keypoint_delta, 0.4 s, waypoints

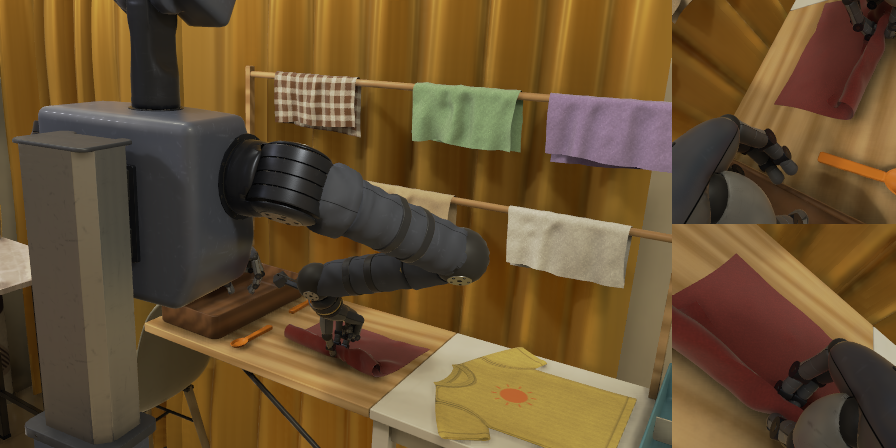R 22 658 1284, 0 100 0, 56 1 83, 0, tips 17 42 122, 23 57 125, 6 57 125, -10 43 56, -22 42 51. L -200 578 1430, 0 100 0, -96 0 -28, 30, tips 15 -24 124, 24 -69 125, 7 -69 125, -10 -41 66, -22 -39 60. Base. Camera 680, 1 28 96, 100 -4 0

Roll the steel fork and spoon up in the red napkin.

R506486508487496480492500488t501513495i499490497m500492496r501499501l500500500 L500500500505500502496500499t500500500i500500500m500500500r500500500l501500499 B500500500
